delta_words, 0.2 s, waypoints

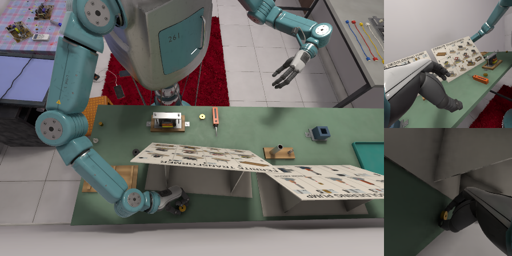R 6 745 25, 46 77 -45, 70 0 71, 12, tips 15 27 124, 15 65 126, 6 43 74. L 382 588 508, -54 83 -16, 27 34 90, 72, tips 15 -3 125, 23 -90 126, 6 -90 126. Base. Camera 1558, 5 90 42, 100 -6 0

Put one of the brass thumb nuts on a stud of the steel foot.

R right 0 close 4t500503500i500497500m500500501 L open 1t500500500i500500500m500500500 B500500500
